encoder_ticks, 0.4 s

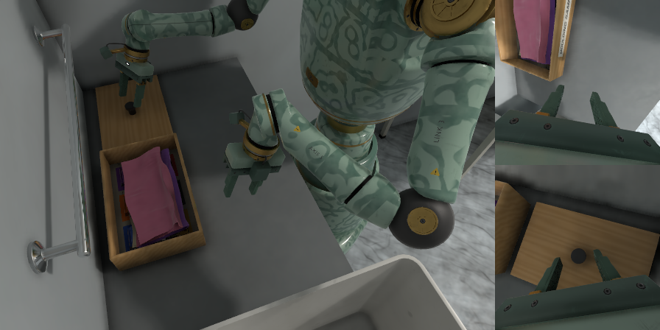R joints 33 12 -4 74 52 -89 -2, 596 -265 68, 41 21 -89, 47 -88 0, 60. L joints 41 45 -59 125 72 -116 12, 413 199 142, 33 5 -94, -95 3 -33, 50. Torso joints 338. Base. Camera 540 583 782, -21 -55 -81, -94 35 -1
2418,2183,2008,2892,2635,1030,2025,60,2517,2557,1372,3475,2870,731,2180,50,338,0,0,2048

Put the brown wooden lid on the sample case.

2417,2184,2007,2892,2634,1032,2024,60,2502,2574,1361,3506,2855,714,2205,50,338,0,0,2048
